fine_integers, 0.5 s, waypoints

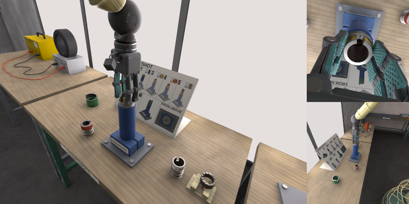R 639 -534 253, 0 0 -100, 51 86 0, 45. Camera 209 -712 520, 83 16 -53, 23 -97 7
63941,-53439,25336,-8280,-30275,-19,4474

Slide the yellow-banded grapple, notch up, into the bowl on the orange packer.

63955,-53384,25394,-8281,-30264,-13,5974
